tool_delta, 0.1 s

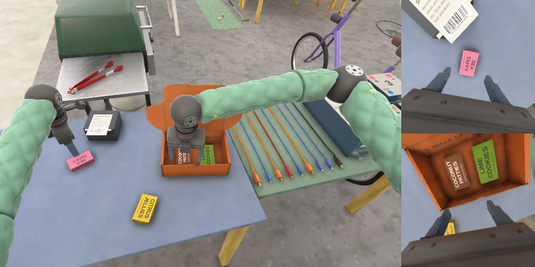R -18 633 456, 0 100 0, 100 0 -4, 83. L -423 653 506, 0 100 0, 59 0 -81, 78. Base. Camera 759, 4 75 66, 100 -5 0

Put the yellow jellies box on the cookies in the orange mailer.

R459465500500500506500 L500500500
